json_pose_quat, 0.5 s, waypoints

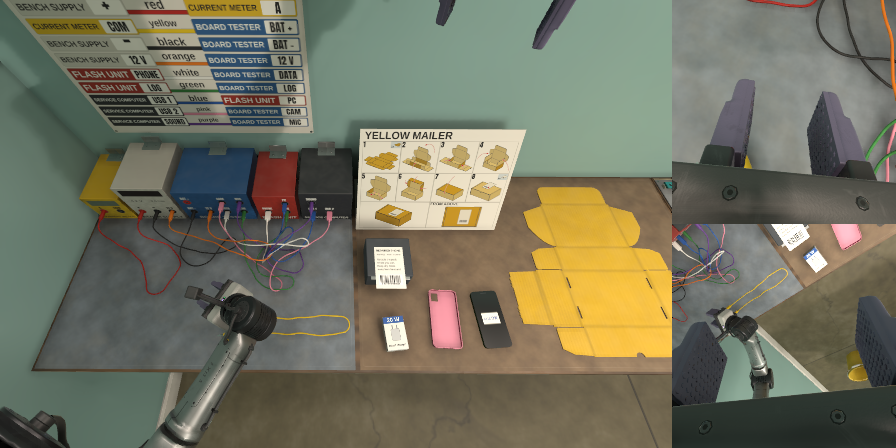R 613 25 643, 0 0 -100, 0 -100 0, 94. L 272 383 96, 5 85 -53, 100 -6 0, 41. Base. Camera 219 28 823, 43 21 -88, 43 -90 0
{"right": {"position": [0.613, 0.025, 0.643], "rotation": [0.000, 1.000, 0.000, 0.000], "gripper": 0.094}, "left": {"position": [0.272, 0.383, 0.096], "rotation": [0.332, -0.635, -0.601, -0.354], "gripper": 0.041}, "base": [0.000, 0.000, 0.000]}

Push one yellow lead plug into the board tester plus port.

{"left": {"position": [0.253, 0.341, 0.062], "rotation": [0.362, -0.584, -0.651, -0.323]}}
